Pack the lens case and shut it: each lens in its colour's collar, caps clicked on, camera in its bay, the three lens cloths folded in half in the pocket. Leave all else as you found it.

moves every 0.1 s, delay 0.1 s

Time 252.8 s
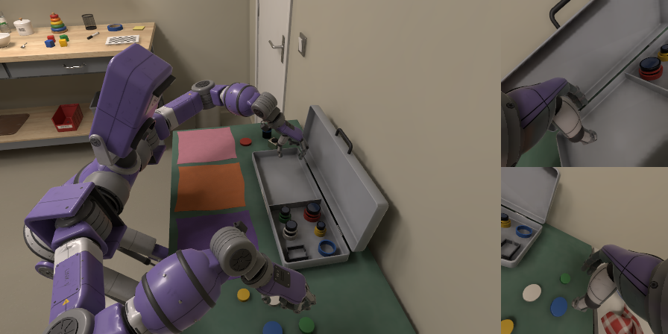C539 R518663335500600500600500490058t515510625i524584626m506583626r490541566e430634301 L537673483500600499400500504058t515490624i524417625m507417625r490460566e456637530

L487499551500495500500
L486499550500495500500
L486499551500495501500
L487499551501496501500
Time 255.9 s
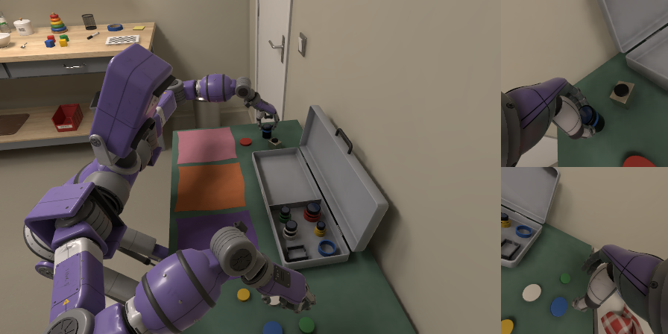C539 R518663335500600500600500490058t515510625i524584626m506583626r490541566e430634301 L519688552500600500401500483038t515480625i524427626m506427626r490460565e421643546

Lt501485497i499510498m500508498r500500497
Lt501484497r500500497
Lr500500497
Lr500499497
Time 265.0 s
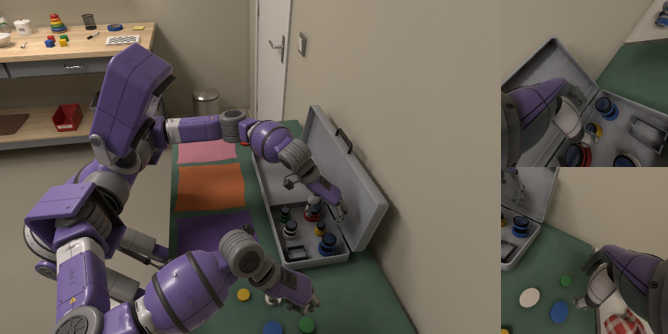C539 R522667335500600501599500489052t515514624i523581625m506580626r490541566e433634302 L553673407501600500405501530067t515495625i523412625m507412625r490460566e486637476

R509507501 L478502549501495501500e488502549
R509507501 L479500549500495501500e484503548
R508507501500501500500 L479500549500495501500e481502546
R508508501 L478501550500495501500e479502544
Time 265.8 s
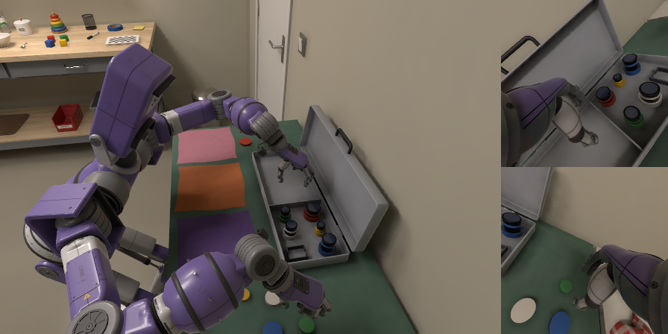C539 R529673336499600500599501485052t515513624i523580625m506581626r490541566e439636305 L534673449501600499401501515067t515495625i523412625m507412625r490460566e468640519

R508507502500501499500 L479501547500495501500
R507509501500502500500 L479501548500495501500
R506509500 L479500548500495501500
R506509501 L479500549500495501500
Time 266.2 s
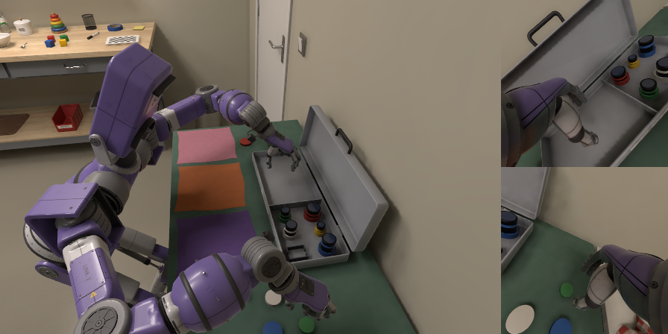C539 R532676337500600500599500484052t515513624i523580625m506581626r490541566e441636306 L527673466501600500400501509067t515495625i523412625m507412625r490460566e458641529

R505509501 L479500549500495501500
R504510501500501499500 L479500549500495501500
R503510500 L478500547500495500500
R503511500 L479500547500495500500
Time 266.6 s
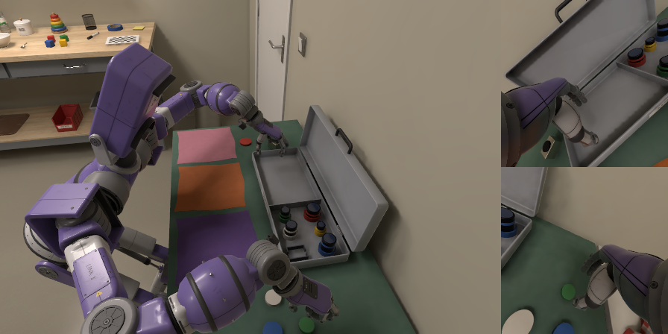C539 R534679337500600500598500483052t515513624i523580625m506581626r490541566e443638307 L518673486500600499400500502067t515495625i523412625m507412625r490460566e441642540

R502510500 L479500547501495501500
R501511500 L479500548501495501500
R500511500 L479500548500495500500
R500511500 L479500548500495500500e460501506
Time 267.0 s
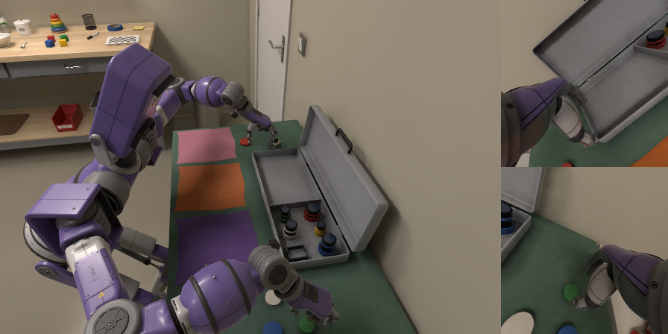C539 R535684337500600500598500482052t515513624i523580625m506581626r490541566e443639308 L509673506500600500400500495067t515495625i523412625m507412625r490460566e423641545

R500511501 L479500548500495500500e462504503
R500511500 L480500548500495500500
R500510500 L479504547500495500500
R500511500 L480509544500495501500
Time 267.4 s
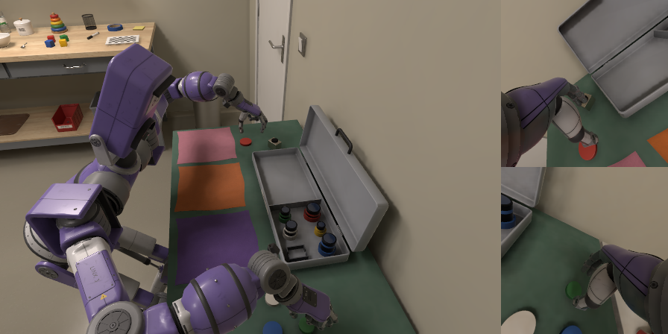C539 R535688337500600500598500482052t515513624i523580625m506581626r490541566e443641307 L501673526501600499401500488067t515495625i523412625m507412625r490460566e407642547

R500510500 L486521529
R500509500 L494532514
R500508499 L499533505e493502499
R500506500e501500500 L500527502e497505501
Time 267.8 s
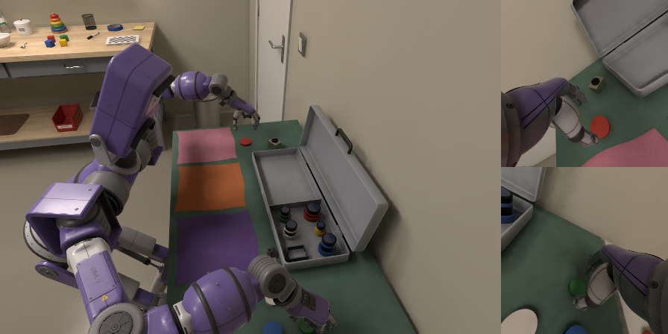C539 R535692337500600500598500482052t515513624i523580625m506581626r490541566e443643307 L495681539500600499401500484067t515495625i523412625m507412625r490460566e397642546

L500515500e498503500
R501499500500500500500
hold
hold
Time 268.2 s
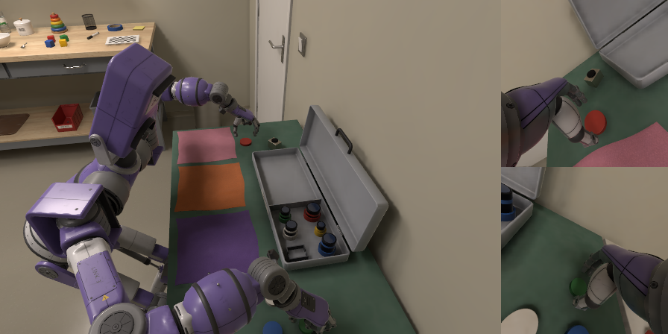C539 R535694337500600500598500482052t515513624i523580625m506581626r490541566e443643307 L495689539500600499401500484067t515495625i523412625m507412625r490460566e397643546

hold
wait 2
R500501500
R500503500
R500505500
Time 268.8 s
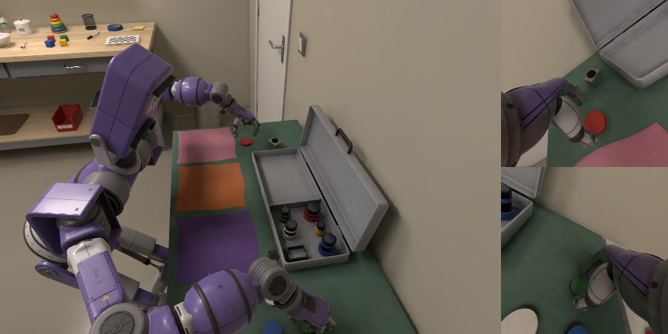C539 R535694337500600500598500482052t515513624i523580625m506581626r490541566e443643307 L495688539500600500401500484067t515495625i523412625m507412625r490460566e397643546

R500505500
R500505500
R500505500
R499505500
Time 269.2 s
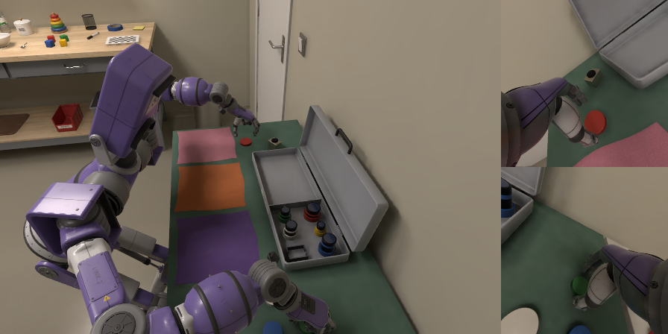C539 R535696337500600500598500482052t515513624i523580625m506581626r490541566e444644307 L495688539500600500401500484067t515495625i523412625m507412625r490460566e397643546

R499505500
R500504500
hold
hold
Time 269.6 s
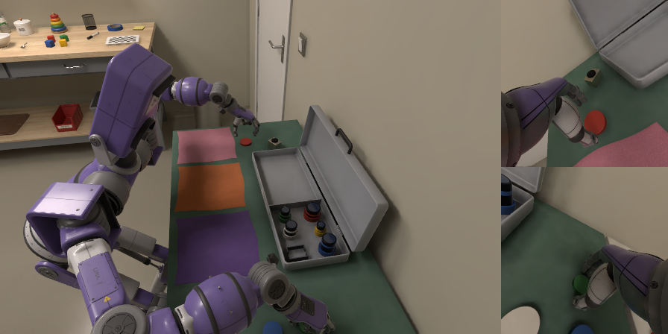C539 R535698337500600500598500482052t515513624i523580625m506580625r490541566e443644307 L495688539500600500401500484067t515495625i523412625m507412625r490460566e397643546

hold
Rt500505500i500495500m500495500
hold
Rt500505500i500495500
Rt500504500i500495500m500495500
Rm500495500
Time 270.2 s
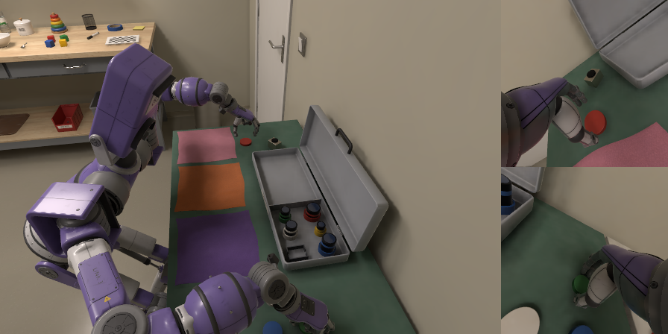C539 R535698337500600500598500482044t515518624i523576625m506577625r490541566e444644307 L495688539500600500401500484067t515495625i523412625m507412625r490460566e397643546

Rt500504500i500495500m500495500
Ri500495500m500495500
Rt500504500i500495500m500495500
Rt500499500i500494500m500495500
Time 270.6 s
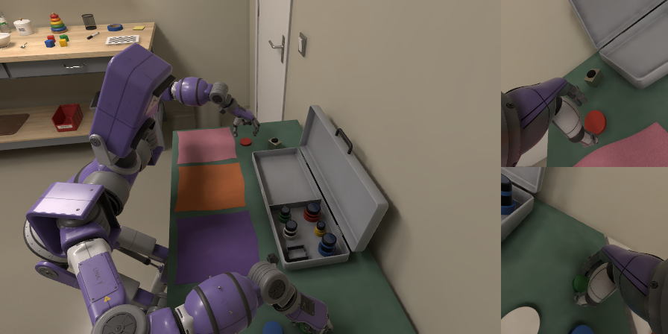C539 R535698337500600500598500482036t515520624i523572626m506571625r490541566e443644307 L495688539500600500401500484067t515495625i523412625m507412625r490460566e397643546

Rt499500500i500498500m500499500
Rt501512498i500494498m500496498r500500499
Rt502524494i499490497m500492496r500500497
Rt503530491i498486496m500487495
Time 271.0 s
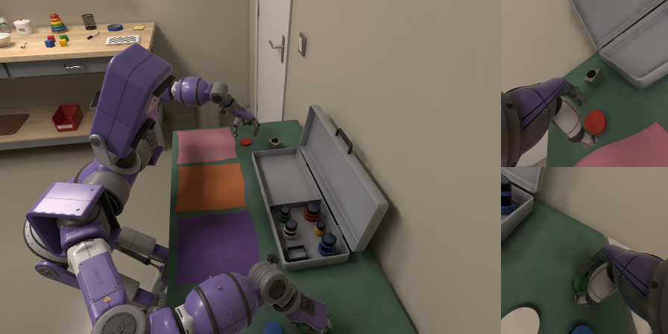C539 R535698337500600500598500482033t515521624i524569625m506569625r490541565e443644307 L495688539500600500401500484067t515495625i523412625m507412625r490460566e397643546

Rr500500497
Ri498486496m500487495r500500497
hold
Rr500500497
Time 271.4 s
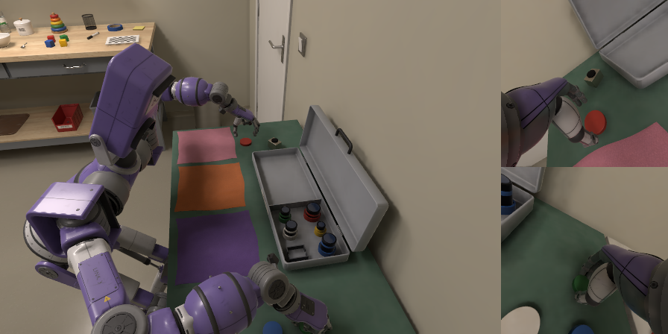C539 R535698337500600500598500482031t515523624i524569625m506569625r490541561e443644307 L495688539500600500401500484067t515495625i523412625m507412625r490460566e397643546

hold
Rr500501497
R500495500
R500483500
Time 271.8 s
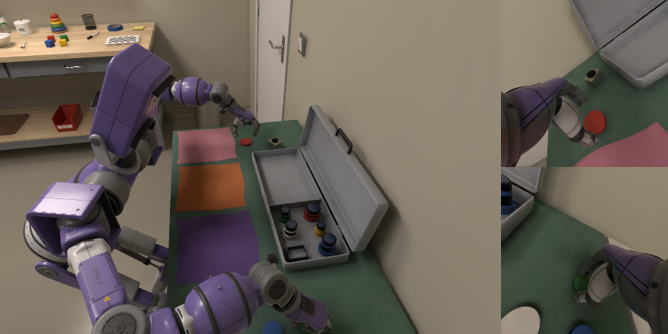C539 R535697337500600500598500482031t515523624i524569625m507569625r490541557e443644307 L495688539500600500401500484067t515495625i523412625m507412625r490460566e397643546

R500468500r500501499
R500456500
R499457508
R499465523500498500500
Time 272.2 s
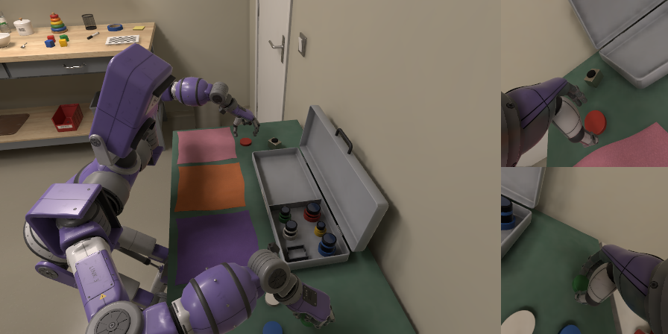C539 R535684337500600500598500482031t515523624i524569625m507569625r490542556e443641307 L495688539500600500401500484067t515495625i523412625m507412625r490460566e397643546

R498479537500496500500e511487509
R497490546500496500500
R496498549500496501500
R496500551500496501500
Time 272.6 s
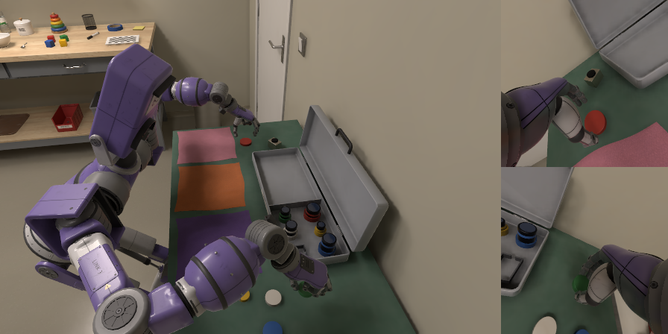C539 R534677353500600500599500487031t515523624i524569625m507569625r490542556e447636311 L495688539500600500401500484067t515495625i523412625m507412625r490460566e397643546

R497500549500496500500
R496500550500495500500
R496500550500495500500
R496500551500495500500
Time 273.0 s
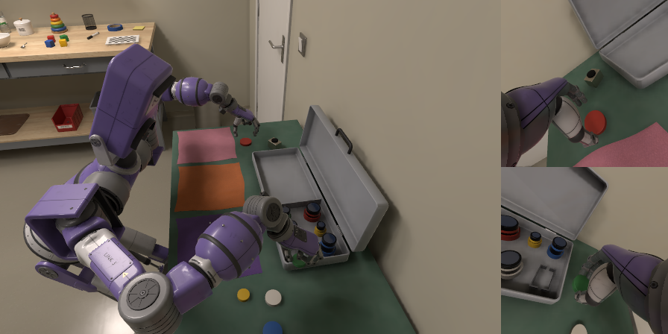C539 R532677373500600500600500493031t515523624i524569625m507569625r490542556e456635318 L495688539500600500401500484067t515495625i523412625m507412625r490460566e397643546

R497500551500496500500
R497500551501496500500e520493529
R497499550501496500500e518493529
R496499551500495500500
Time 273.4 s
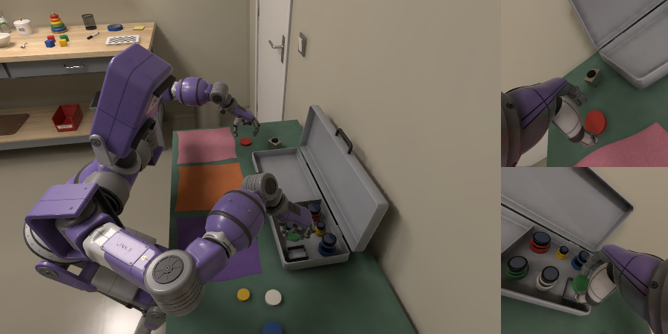C539 R531676397500600500600500500031t515523624i524569625m507569625r490542556e466632332 L495688539500600500401500484067t515495625i523412625m507412625r490460566e397643546

R496500550500495500500
R496499550500496499500
R496503546500496500500t504528491m499487496r500501499
R497508541500496500500
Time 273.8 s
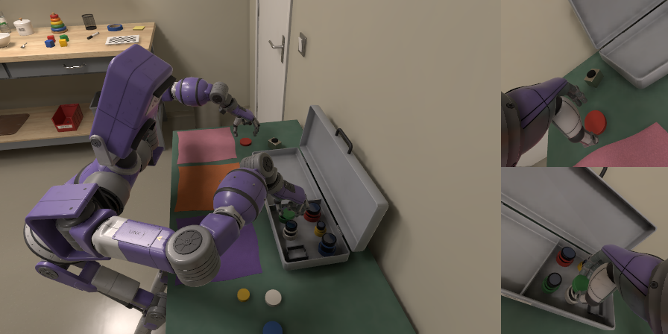C539 R530676415500600500600500505031t515523624i524569625m507569625r490542556e471632343 L495688539500600500401500484067t515495625i523412625m507412625r490460566e397643546

R498514528
R499519514
R500517504
hold
